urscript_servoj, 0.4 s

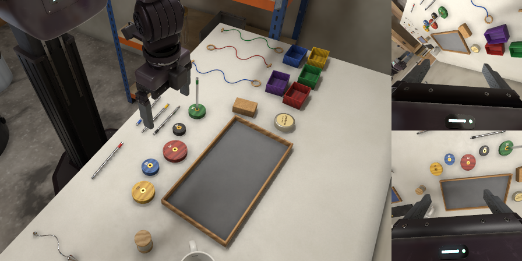R joints 121 21 -115 93 -76 28 159, 504 -86 1065, 0 0 -100, 0 100 0, 110. L joints 27 96 -30 89 -63 51 73, 457 425 1068, 30 -71 -63, 53 68 -51, 110. Torso joints 755. Camera 846 -446 1571, -38 52 -77, 81 59 0
servoj([2.1056, 0.3662, -2.0043, 1.6157, -1.3220, 0.4840, 2.7736]) # right
rq_move(0) # right
servoj([0.4798, 1.6671, -0.5224, 1.5526, -1.1075, 0.8966, 1.2699]) # left
rq_move(0) # left
set_torso([0.755])

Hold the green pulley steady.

servoj([2.1055, 0.3663, -2.0042, 1.6169, -1.3218, 0.4832, 2.7745]) # right
servoj([0.7247, 1.4983, -0.8348, 1.5402, -1.0941, 0.9271, 1.0031]) # left
